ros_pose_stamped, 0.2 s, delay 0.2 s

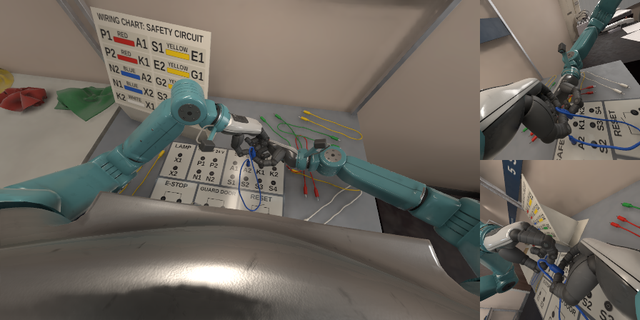R 321 9 996, -50 86 0, 80 47 -38, 1, tips 18 34 106, 19 56 107, 6 45 63. L 333 5 1016, -20 -22 -95, -53 85 -9, 4, tips 18 -33 107, 18 -61 108, 6 -43 74. Base. Camera 104 9 1424, 44 6 -90, 14 -99 0
right_pose: {position: {x: 0.3214, y: 0.0085, z: 0.9963}, orientation: {x: -0.464, y: -0.533, z: -0.228, w: 0.670}}
right_gripper: {position: 0.0014}
right_thumb: {thumb_x: 0.0176, thumb_y: 0.0342, thumb_z: 0.1061}
right_index: {index_x: 0.0189, index_y: 0.0564, index_z: 0.1074}
right_middle: {middle_x: 0.0062, middle_y: 0.0448, middle_z: 0.0629}
left_pose: {position: {x: 0.3333, y: 0.0055, z: 1.0161}, orientation: {x: 0.266, y: -0.952, z: 0.081, w: 0.130}}
left_gripper: {position: 0.0042}
left_thumb: {thumb_x: 0.0175, thumb_y: -0.0331, thumb_z: 0.1068}
left_index: {index_x: 0.0178, index_y: -0.0615, index_z: 0.1083}
left_middle: {middle_x: 0.0064, middle_y: -0.0432, middle_z: 0.0737}
base: {forward: 0.0000, left: 0.0000, turn_left: 0.000}

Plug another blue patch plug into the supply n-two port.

right_pose: {position: {x: 0.3213, y: 0.0086, z: 0.9962}, orientation: {x: -0.464, y: -0.533, z: -0.228, w: 0.670}}
right_gripper: {position: 0.0000}
right_thumb: {thumb_x: 0.0186, thumb_y: 0.0404, thumb_z: 0.1031}
right_index: {index_x: 0.0204, index_y: 0.0493, index_z: 0.1032}
right_middle: {middle_x: 0.0062, middle_y: 0.0448, middle_z: 0.0628}
left_pose: {position: {x: 0.3333, y: 0.0053, z: 1.0160}, orientation: {x: 0.266, y: -0.952, z: 0.081, w: 0.130}}
left_gripper: {position: 0.0006}
left_thumb: {thumb_x: 0.0175, thumb_y: -0.0360, thumb_z: 0.1059}
left_index: {index_x: 0.0185, index_y: -0.0579, index_z: 0.1074}
left_middle: {middle_x: 0.0064, middle_y: -0.0433, middle_z: 0.0740}
base: {forward: 0.0001, left: 0.0001, turn_left: 0.000}
